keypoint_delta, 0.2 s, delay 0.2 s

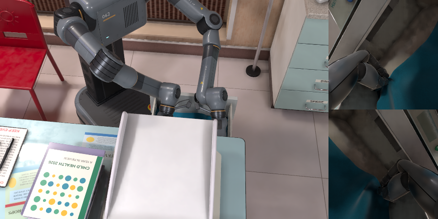R -16 1433 869, -23 94 -25, -4 -27 -96, 0, tips 17 34 123, 24 48 124, 6 49 125, -13 48 121. L 207 1435 843, 18 94 -30, 16 27 95, 0, tips 14 -35 124, 24 -48 124, 6 -49 125, -13 -48 121. Camera 2050, -1 81 59, 100 1 0

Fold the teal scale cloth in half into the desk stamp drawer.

R500500500501508527499493473t500489500i502522500m500518498r498521500 L500500500505508529495491471t503513499i502476500m500478499r498480500
